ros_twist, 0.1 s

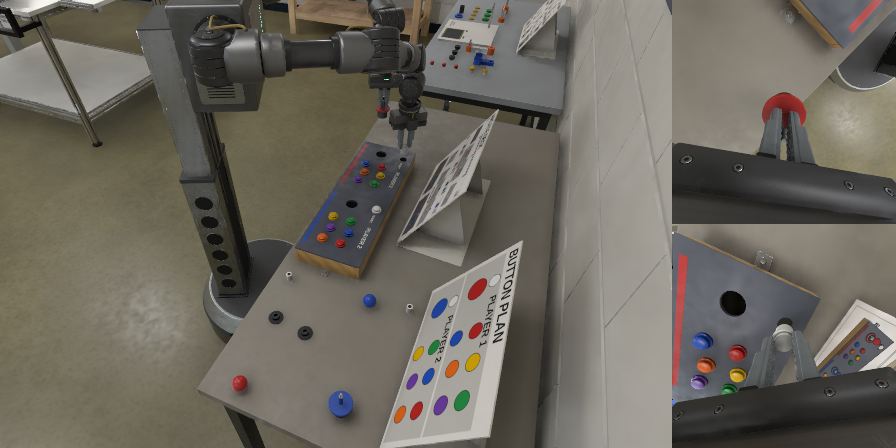R 574 -25 119, 0 0 -100, 98 20 0, 21. L 522 181 151, 0 0 -100, -100 -3 0, 8. Base. Camera 317 -1189 907, 1 71 -70, 100 -3 -1

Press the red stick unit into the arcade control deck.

right_twist: {linear: {x: 0.005, y: -0.007, z: -0.028}, angular: {x: 0.00, y: 0.00, z: 0.00}}
right_gripper: {position: 0.000}
left_twist: {linear: {x: 0.000, y: 0.000, z: 0.000}, angular: {x: 0.00, y: 0.00, z: 0.00}}
left_gripper: {position: 0.000}
cmd_vel: {linear: {x: 0.000, y: 0.000}, angular: {z: 0.00}}
